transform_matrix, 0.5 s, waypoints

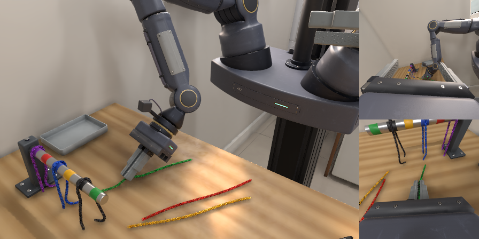R 583 -93 828, 81 -4 -59, -5 -100 0, 4. L 404 202 1186, 29 -95 -7, -87 -23 -44, 110. Camera 882 381 1313, -60 -61 -52, -71 70 0
right matrix: 0.589 -0.046 0.807 0.583 -0.027 -0.999 -0.038 -0.093 0.808 0.001 -0.589 0.828; gripper: 0.004
left matrix: -0.400 -0.870 0.288 0.404 -0.186 -0.231 -0.955 0.202 0.897 -0.436 -0.070 1.186; gripper: 0.110

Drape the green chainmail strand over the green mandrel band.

right matrix: 0.582 0.050 0.812 0.599 0.030 -0.999 0.040 -0.077 0.813 0.001 -0.583 0.944; gripper: 0.000
left matrix: -0.401 -0.870 0.288 0.404 -0.187 -0.231 -0.955 0.202 0.897 -0.437 -0.070 1.186
